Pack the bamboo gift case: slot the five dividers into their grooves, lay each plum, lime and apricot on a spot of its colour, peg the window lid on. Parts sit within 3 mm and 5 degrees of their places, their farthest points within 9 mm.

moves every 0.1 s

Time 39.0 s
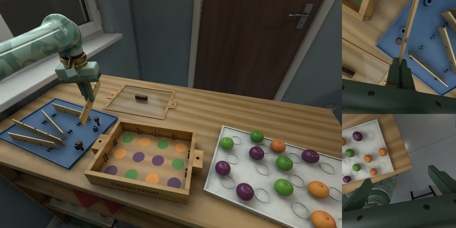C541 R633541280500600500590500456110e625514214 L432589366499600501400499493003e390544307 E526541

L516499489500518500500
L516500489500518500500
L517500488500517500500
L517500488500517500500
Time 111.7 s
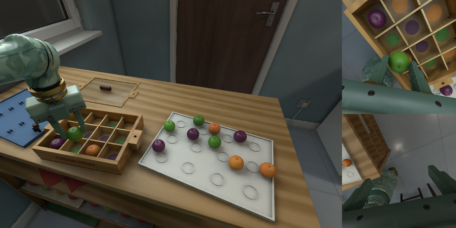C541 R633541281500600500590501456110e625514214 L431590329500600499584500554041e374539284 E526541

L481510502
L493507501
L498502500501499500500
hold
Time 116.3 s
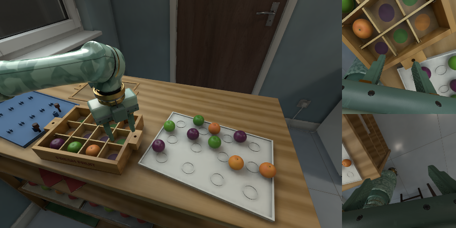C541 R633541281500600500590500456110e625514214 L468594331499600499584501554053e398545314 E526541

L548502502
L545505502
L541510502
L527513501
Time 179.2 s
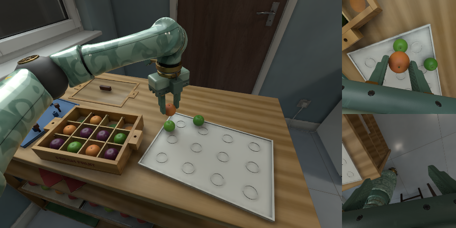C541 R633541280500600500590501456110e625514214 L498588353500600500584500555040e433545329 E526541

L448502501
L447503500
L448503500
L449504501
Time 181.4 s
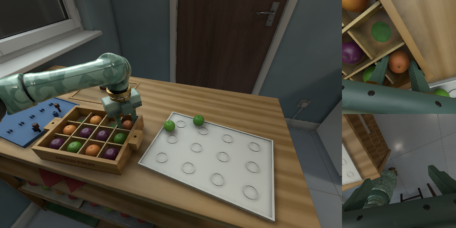C541 R633541280500600500590500456110e625514214 L463608353500600500584500554040e401553315 E526541

hold
hold
L499500500500500500510
L499500500500500500503
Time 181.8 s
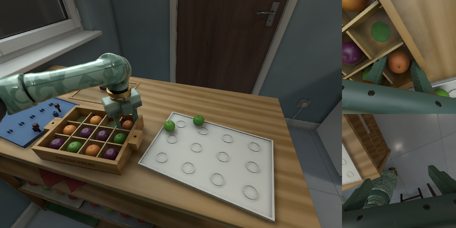C541 R633541280500600500590500456110e625514214 L463608354500600500584500554047e401553315 E526541

hold
hold
L500499499
hold
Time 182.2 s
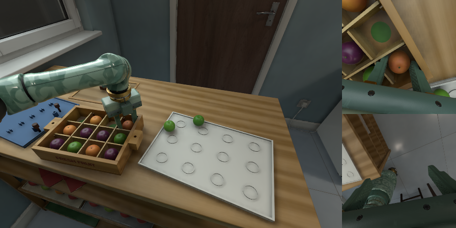C541 R633541280500600500590500456110e625514214 L463608353500600500584500554043e401553315 E526541

hold
hold
hold
L500493500
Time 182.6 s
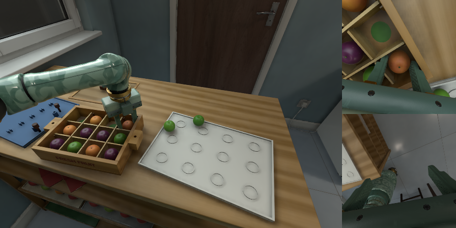C541 R633541280500600500590500456110e625514214 L463608353500600500584500554043e401553315 E526541

L500485500
L500475499
L500469499
L500472500
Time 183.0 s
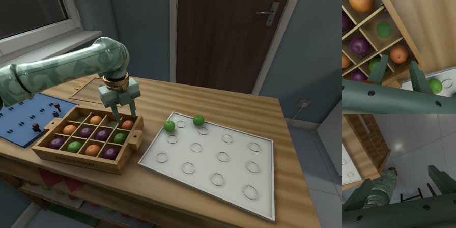C541 R633541280500600500590500456110e625514214 L463597354500600500584500554043e401550316 E526541

L500481500
L500491499
hold
hold
hold
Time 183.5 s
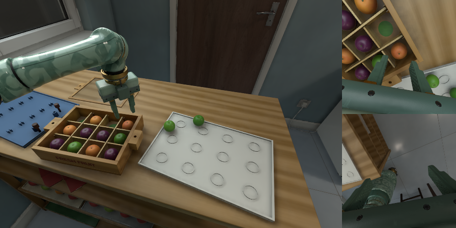C541 R633541280500600500590500456110e625514214 L463593353500600500584500554043e402547316 E526541

B501504500
B504514500
B508529500
B512542500
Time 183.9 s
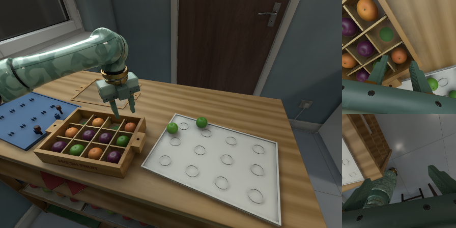C541 R633542281499600501590501456110e624514214 L463593354499600500584501554043e401548317 E526541

B514550501
B515553501
B515552500
B513545500
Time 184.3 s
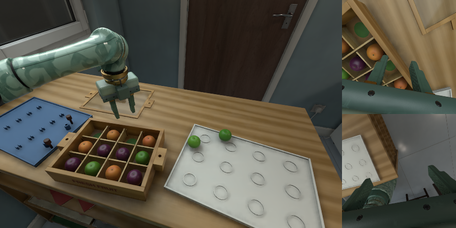C541 R633541280500600500590500456110e625514213 L463593353500600500584500554043e402547316 E526541

B510535500
B506521500
hold
hold
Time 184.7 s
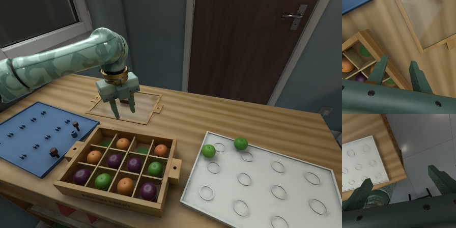C541 R633541280500600500590500456110e626514213 L463594353500600500584500554043e402547316 E526541

hold
hold
hold
hold
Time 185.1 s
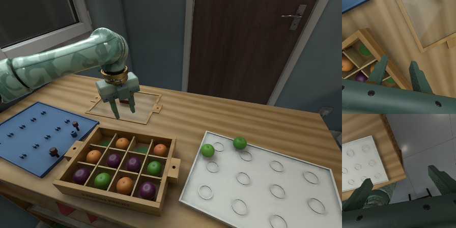C541 R633541280500600500590500456110e625514213 L463593353500600500584500554043e402547316 E526541

hold
E500505
E500521
E500540
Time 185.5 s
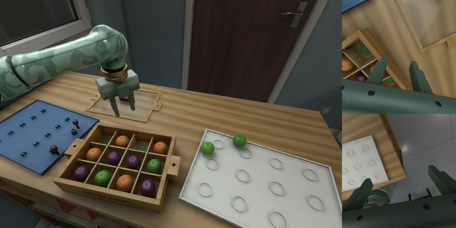C543 R633541281500600500590500456110e625513214 L463593354500600500584500554043e402547317 E526543

E500548
E500536
hold
hold
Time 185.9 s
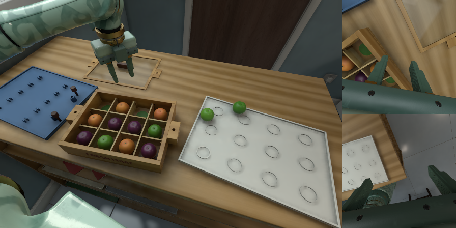C552 R633537282500600500590500456110e625510215 L463589356500600500584500554043e402544319 E526552

hold
hold
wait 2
L507500498500500500510
L517500496
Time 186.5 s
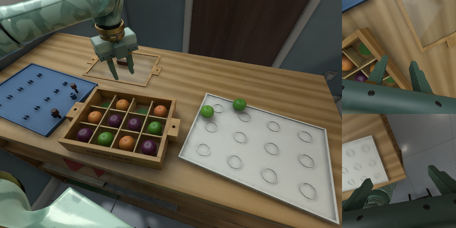C553 R633537282500600500590500456110e625510216 L465589356500600500584500554044e403544320 E526552

L531501494
L543501491
L549501490
L551501490
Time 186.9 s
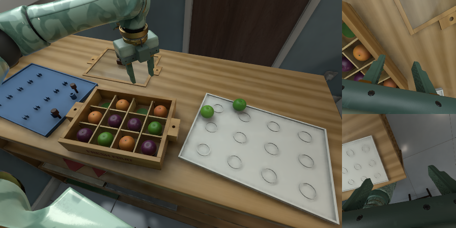C553 R633537282500600500590500456110e625510216 L481590352499600500584501554053e415544326 E526552

L551502489
L551501489
L550501490
L551501490
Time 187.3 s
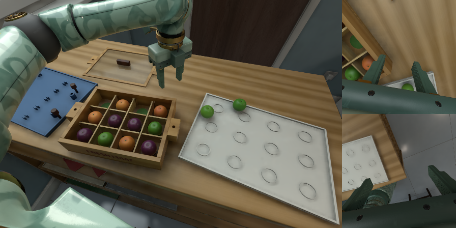C553 R633537282500600500590500456110e625510216 L504591348499600500584501554053e434544331 E526552

L550501490
L550501490500500499500
L550501490
L551501490
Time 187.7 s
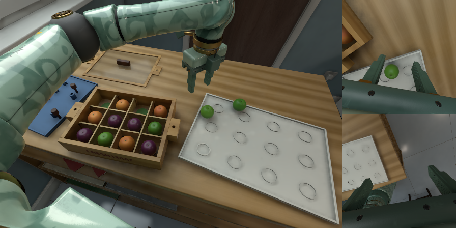C553 R633537282500600500590500456110e625510216 L526592343499600499584501554053e455544331 E526552

L551502489
L550502489
L549503490500500499500
L545504492
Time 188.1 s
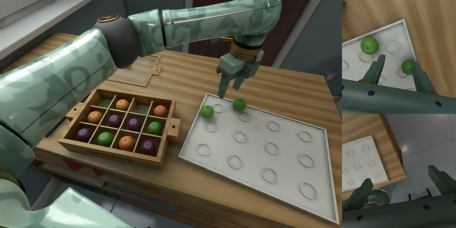C553 R633537282500600500590500456110e625510216 L548593339499600499584501554053e478543325 E526552

L533507494
L518509496
L507506499
hold
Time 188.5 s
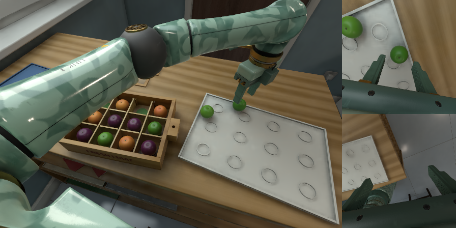C553 R633537282500600500590500456110e625510216 L558596337500600499584501554053e488545319 E526552

hold
hold
L499505500500500500497
L498510500500500500496
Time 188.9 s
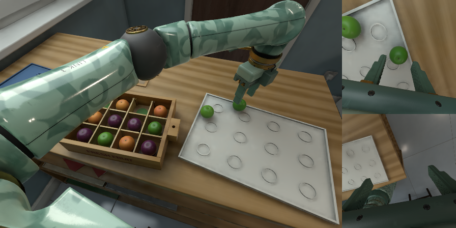C553 R633537282500600500590500456110e625510216 L558598337500600499584501554049e488545319 E526552

L498513500500500500497
L499514500
L500514499500500500497
L500511499
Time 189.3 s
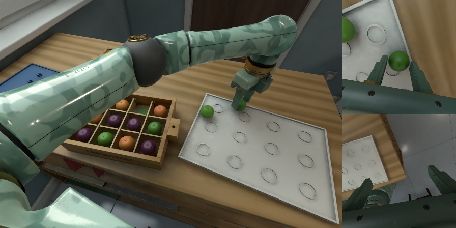C553 R633537282500600500590500456110e625510216 L558604337500600499584501554044e488549318 E526552

L500506500501500500497
hold
L499500499500500500497
hold
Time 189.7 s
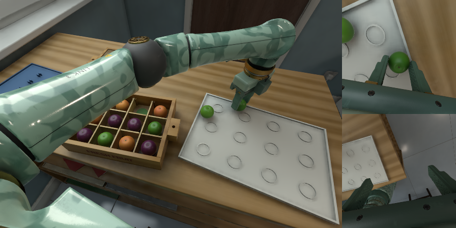C553 R633537282500600500590500456110e625510216 L558605337500600499584500554041e488550318 E526552

hold
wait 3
L500492500
L499482500
L499467499
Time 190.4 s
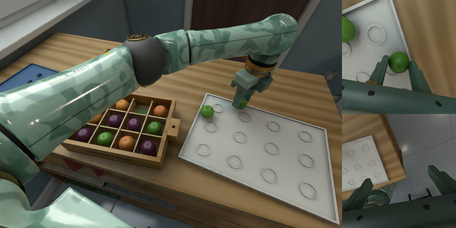C553 R633537282500600500590500456110e625510215 L557601337500600499584500554040e487548319 E526552

L495456499
L481458498
L466468498
L455483498500500500500
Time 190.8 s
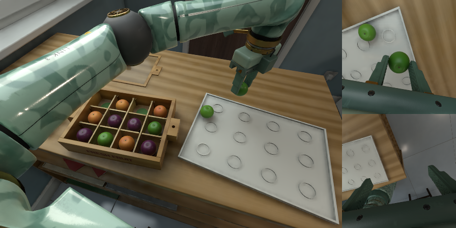C553 R633537282500600500590501456110e625510216 L550585337500600500584500554040e479539324 E526552

L449495497
L446501496
L446502496
L446502496
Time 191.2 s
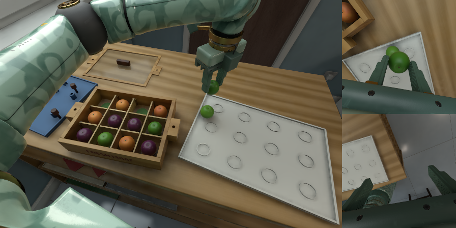C553 R633537282500600500590501456110e625510215 L528584335501600501584499554040e456539331 E526552

L446502495
L446502495
L446502496
L447502496
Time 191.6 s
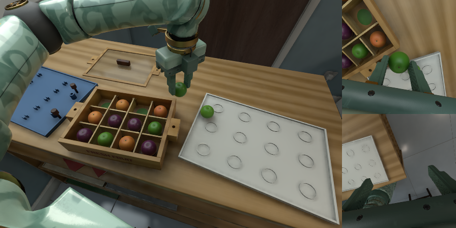C553 R633537282500600500590501456110e625510216 L505585334501600500584499554040e433539331 E526552

L447503496
L448505496
L451506496
L465509497
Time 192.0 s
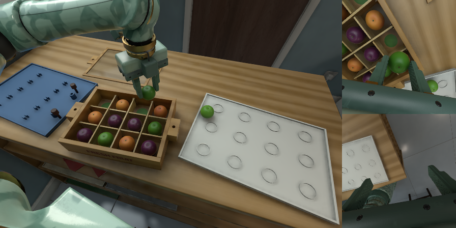C553 R633537282500600500590501456110e625510216 L483586333500600500584500554040e411541324 E526552

L480511498
L492508499500500501500
hold
hold
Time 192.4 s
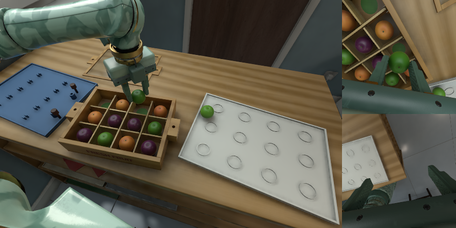C553 R633537282500600500590500456110e625510216 L478590332500600500584500554040e406542322 E526552

hold
L499507499
L500515499
L500519500
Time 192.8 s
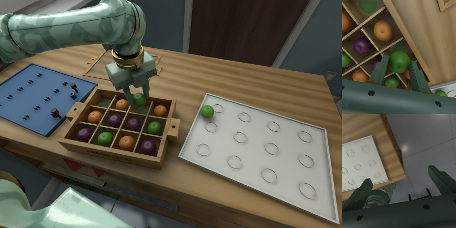C553 R633537282500600500590500456110e625510216 L478594332500600500584500554040e406544322 E526552

L500520500
L500518499
L499514500500500500500
L499512500
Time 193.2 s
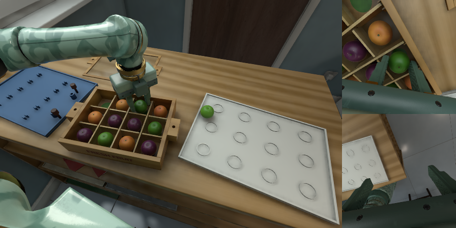C553 R633537282500600500590500456110e625510216 L478601332500600499584501554040e406548321 E526552

L500510499
L500506499
hold
hold
hold
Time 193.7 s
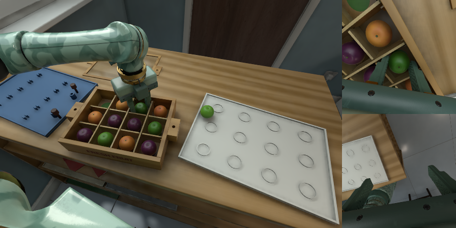C553 R633537282500600500590500456110e625510216 L478604332500600500584500554040e406549321 E526552

L500500500500500500503
hold
hold
hold
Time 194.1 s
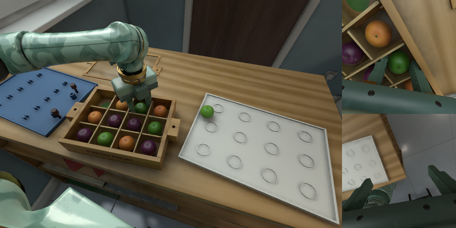C553 R633537282500600500590500456110e625510216 L478604332500600499584501554043e406549321 E526552

hold
L499491500
L500480500500500500510
L506468499
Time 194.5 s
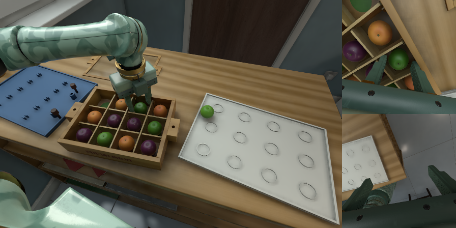C553 R633537282500600500590500456110e625510215 L478599332499600499584501554048e406547321 E526552

L515460499
L532469499
L548487498
L556498498
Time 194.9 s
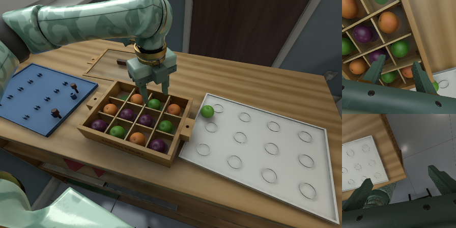C553 R633537282500600500590500456110e625510216 L493590332499600499584501554053e419542328 E526552

L555503498
L554504497e553507509
L554505497500500499500
L553507497
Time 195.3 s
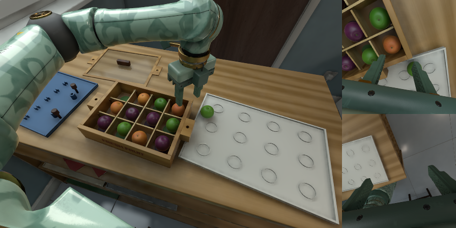C553 R633538283500600500590500456110e625510216 L517592331499600499584502554053e442544332 E526552

L549508497
L536510498
L521511498
L508507499
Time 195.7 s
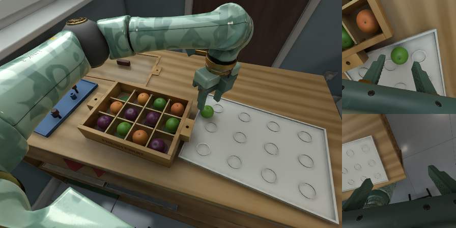C553 R633538283500600500590500456110e625510216 L530596330499600499584501554053e458547331 E526552

hold
L500500499
hold
hold
hold
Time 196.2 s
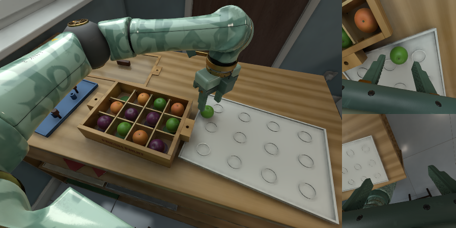C553 R633538283500600500590500456110e625510216 L530597330500600499584501554053e458547330 E526552

L500504500500500500497
L500509499500500500496
L500513499
L499515500500500500497
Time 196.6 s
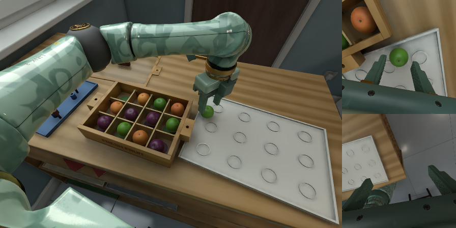C553 R633538283500600500590500456110e625510216 L530600330500600499584501554049e458550330 E526552

L499514500
L500510500500500500497
L500505499
L500501499500500500497
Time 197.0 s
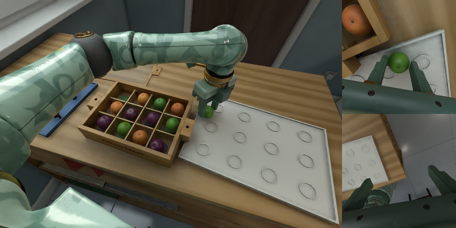C553 R633538282500600500590500456110e625510216 L530605330500600499584501554043e458553330 E526552

hold
hold
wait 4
L499491500
L499480500
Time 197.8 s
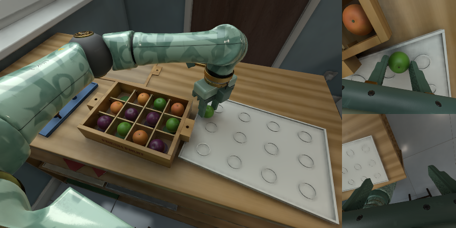C553 R633538282500600500590500456110e625510216 L530604330499600499584501554042e458552330 E526552

L498465500
L494456500
L480459501
L464470503
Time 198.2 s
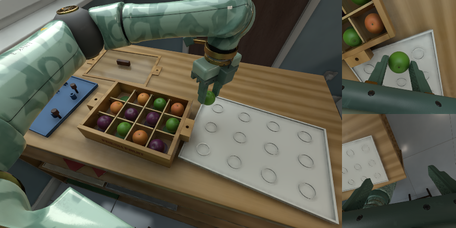C553 R633538283500600500590501456110e625510216 L526588330500600499584501554042e454540332 E526552

L453485505e455494502
L447496505
L445501505
L445502505
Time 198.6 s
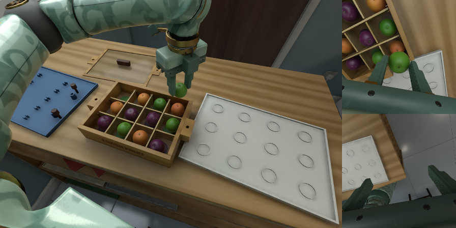C553 R633538283500600500590501456110e625510216 L505584333500600499584500554042e433539331 E526552

L445503505
L445503505
L445502505
L445502505
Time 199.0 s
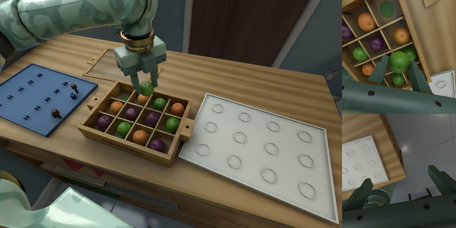C553 R633538283500600500590501456110e625510216 L481585335500600499584501554042e410540324 E526552

L445502505
L445503505
L446504505
L450506504
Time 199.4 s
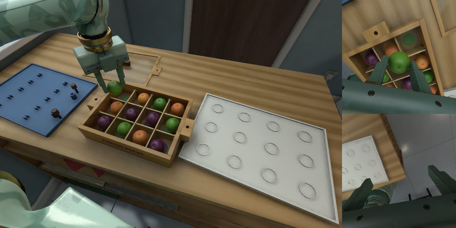C553 R633538283500600500590501456110e625510216 L458586338500600499584501554042e391540311 E526552

L465509503
L480510502
L492507501
hold
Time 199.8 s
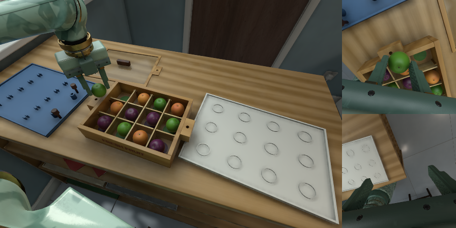C553 R633538283500600500590500456110e625510216 L447590339500600499584501554042e385540304 E526552

hold
L499499499
hold
L500498500
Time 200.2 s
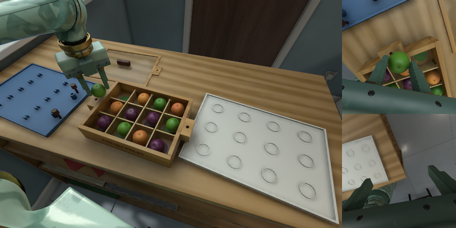C553 R633538283500600500590500456110e625510216 L447590339499600499584501554042e385540304 E526552

L501494500
L504489501
L513487506500504500500
L523490512500508500500
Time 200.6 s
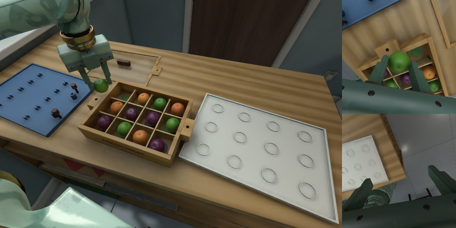C553 R633537283500600500590500456110e625510216 L451586341499600499586501550042e387539307 E526552

L528499515500509500500
L527507515500509500500
L519511510501506500500
L509511505
